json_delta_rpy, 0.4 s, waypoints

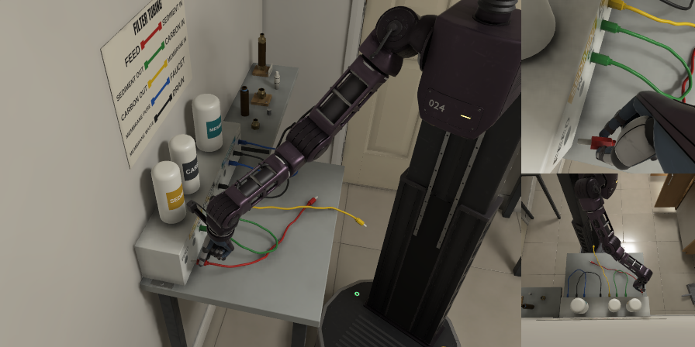R 526 -358 899, 62 -15 -77, -78 -16 -60, 3, tips 8 28 105, 14 49 106, 5 38 52, -8 36 47, -18 35 42. Base. Camera 984 239 1851, -56 -49 -67, -66 75 0

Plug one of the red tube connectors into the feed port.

{"arm": {"position": {"x": 1.7, "y": -2.4, "z": 0.5}, "rotation": {"roll": 6.8, "pitch": -2.2, "yaw": -5.8}, "grip": 0.00, "thumb": {"thumb_x": 4.8, "thumb_y": 15.4, "thumb_z": -4.6}, "index": {"index_x": 1.4, "index_y": -15.2, "index_z": -6.0}, "middle": {"middle_x": 0.0, "middle_y": 0.0, "middle_z": -0.1}, "ring": {"ring_x": -0.2, "ring_y": -0.6, "ring_z": -0.3}, "little": {"little_x": 0.5, "little_y": -0.7, "little_z": 0.6}}, "base": {"forward": 0.1, "left": -0.2, "turn_left": 0.0}}
